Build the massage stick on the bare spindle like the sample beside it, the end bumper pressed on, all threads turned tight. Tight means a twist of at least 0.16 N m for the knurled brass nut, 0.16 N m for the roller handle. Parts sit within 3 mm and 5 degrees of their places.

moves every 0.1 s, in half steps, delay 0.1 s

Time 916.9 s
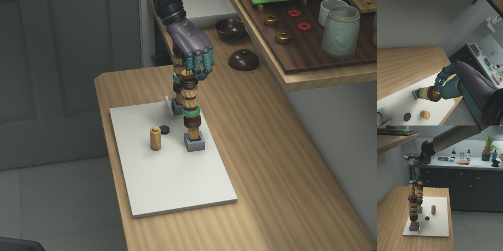C539 R509710561500600500575500434000t521547619i523557624m506555623r490540565l479540559e407616580

R494500498500512500500t495483507i501505502m501512505r500500502l500500502
R496502499500536500500t496481507m500515506r500500502l500500502
R494502501500556500500i501504501m501514505r500500502
R493504503502564501500t495480506m500503501r500500501l500500501
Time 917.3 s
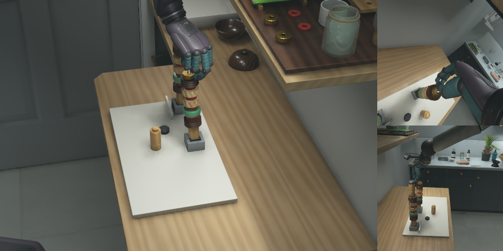C539 R509710560501600500571499429000t519548619i523560625m506560625r490540565l479539558e408617581

R492506504502554501500t495478506m500498499r500500501
R492506504501534503500t495476506m500497499
Rt494474506i500499500
Rt494472506
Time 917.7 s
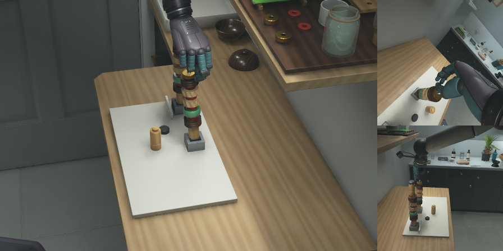C539 R509709560501600500545500411003t518544621i524562626m506562625r490540566l479539559e411624586

Rt493470505
Rt493469505
Rt493468504
R491508506t493467504
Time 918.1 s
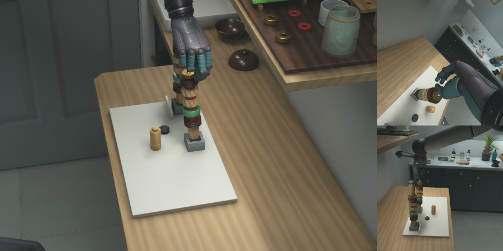C539 R509709559501600500544500410005t517541622i524561626m506562625r490540566l479539559e412624586

R495508504t492466503
R501506503t492466503
R504506501t492466503
R507506500t492468502
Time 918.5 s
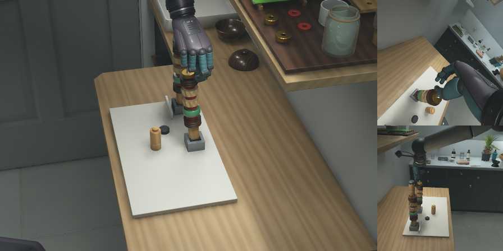C539 R511709558500600500544500410013t516533624i524561625m506562625r490540566l479539559e413624585

R508506498t493470501
R511506498
R512504496t495476500
R512500493500496500500t495481500
